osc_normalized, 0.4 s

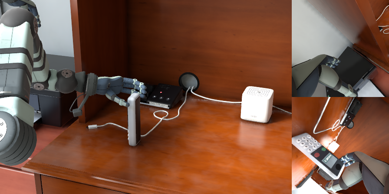R 506 -328 147, -19 -95 -24, 98 -19 0, 70, tips 13 -2 104, 18 80 105, 3 81 105, -10 81 102. L 555 41 311, 0 0 -100, -100 0 0, 81, tips 13 10 103, 18 -89 104, 3 -89 105, -11 -90 102. Camera -675 -828 706, 85 34 -40, 36 -93 -1

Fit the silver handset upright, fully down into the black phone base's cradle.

[-0.007, -0.004, -0.254, -0.015, -0.004, -0.002, -0.63, 0.001, 0.003, 0.000, 0.000, 0.000, 0.000, 0.000, -0.008, 0.000, 0.000, 0.000, 0.000, 0.000, 0.000, 0.000, 0.000, 0.000, 0.000, -1.00, 0.000, 0.000, 0.000, 0.000, 0.000, 0.000, 0.000, 0.000, 0.000, 0.000, 0.000, 0.000]
